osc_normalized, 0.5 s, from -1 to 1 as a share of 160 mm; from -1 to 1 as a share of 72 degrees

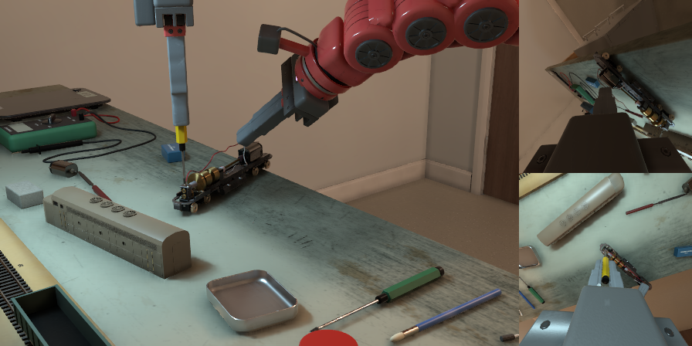R 654 -190 970, 0 0 -100, -46 -89 0, 10. L 527 -247 909, 23 -75 -62, 45 65 -61, 0. Camera 991 447 1140, -54 -78 -32, -82 58 -3

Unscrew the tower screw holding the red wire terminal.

[0.000, -0.001, 0.000, 0.000, -0.001, 0.426, 0.99, 0.000, 0.000, 0.000, 0.000, 0.000, 0.000, 0.99]
